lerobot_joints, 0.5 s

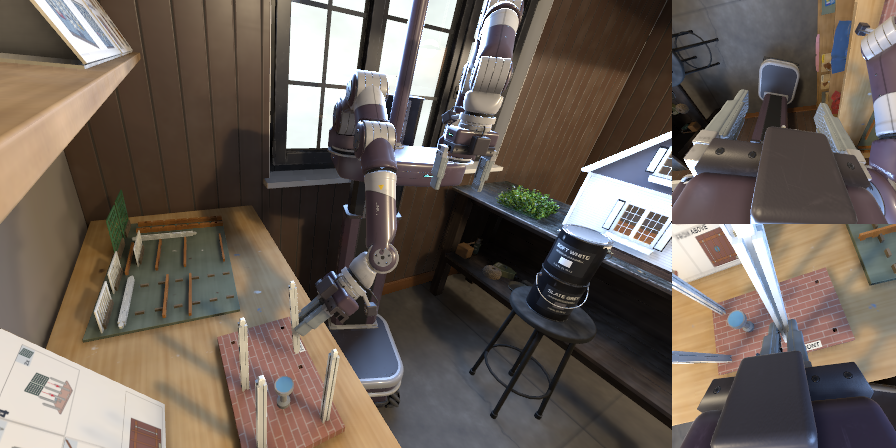R joints -1 58 56 30 -72 51 136, 554 -343 958, 19 -73 -65, -97 -23 -3, 13. L joints -28 21 6 99 0 55 28, 414 1 1243, 0 0 -100, 0 -100 0, 94. Torso joints 897. Base. Camera 1019 -389 1448, -87 17 -46, 14 98 11
{"right_j1.pos": -1.3, "right_j2.pos": 58.3, "right_j3.pos": 56.5, "right_j4.pos": 29.9, "right_j5.pos": -72.4, "right_j6.pos": 50.8, "right_j7.pos": 135.5, "right_grip.pos": 14, "left_j1.pos": -28.1, "left_j2.pos": 20.8, "left_j3.pos": 5.6, "left_j4.pos": 98.9, "left_j5.pos": -0.1, "left_j6.pos": 54.8, "left_j7.pos": 28.1, "left_grip.pos": 100, "t1.pos": 897.1, "forward.pos": 0.0, "left.pos": 0.0, "turn_left.pos": 0.0}

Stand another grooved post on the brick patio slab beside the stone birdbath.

{"right_j1.pos": -5.2, "right_j2.pos": 64.4, "right_j3.pos": 54.7, "right_j4.pos": 25.7, "right_j5.pos": -78.8, "right_j6.pos": 54.4, "right_j7.pos": 136.9, "right_grip.pos": 0, "left_j1.pos": -28.0, "left_j2.pos": 20.8, "left_j3.pos": 5.6, "left_j4.pos": 98.9, "left_j5.pos": 0.0, "left_j6.pos": 54.8, "left_j7.pos": 28.1, "left_grip.pos": 100, "t1.pos": 897.1, "forward.pos": -0.1, "left.pos": 0.2, "turn_left.pos": 0.0}
